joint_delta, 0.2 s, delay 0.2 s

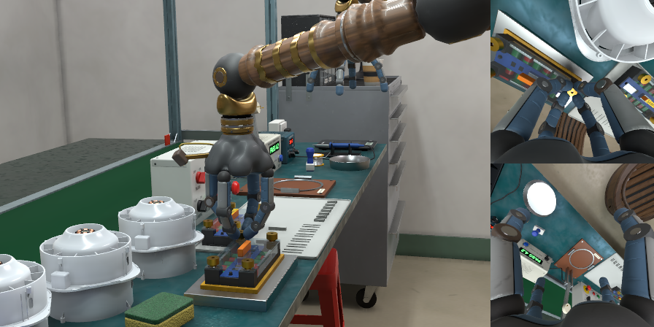R joints 64 89 -84 112 91 -96 -42, 621 -348 275, 0 0 -100, 0 100 0, 195, tips 0 -110 179, 109 0 179, 0 109 179, -109 0 179. L joints 67 85 -104 92 84 -76 -161, 670 492 77, 0 0 -100, 99 -14 0, 15, tips 0 17 178, 17 4 177, 4 -17 178, -17 -4 178. Torso joints 291. Base. Camera 272 1627 426, 32 -93 -18, -95 -32 -3

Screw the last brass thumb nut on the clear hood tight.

Rt500500500m500500500r500500500 L503493508503490491758505t500503500i503501500m501497500r498499500 B500500500
